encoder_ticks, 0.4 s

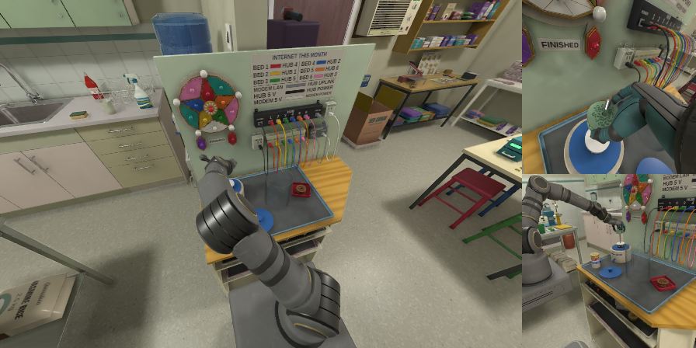R joints -53 41 -48 92 -10 23 102, 629 104 219, 45 27 -85, 51 -86 0, 32, tips 13 8 104, 13 69 106, 6 37 53. Torso joints 569. Base. Head -18 44. Camera 18 134 765, 68 -22 -69, -31 -95 0
1441,2516,1506,3093,1933,2308,3208,32,13,8,104,13,69,106,6,37,53,569,0,0,2048,1843,2549

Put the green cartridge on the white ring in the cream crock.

1446,2616,1515,3109,1959,2223,3256,17,13,20,103,13,58,104,6,37,53,569,0,0,2048,1844,2549
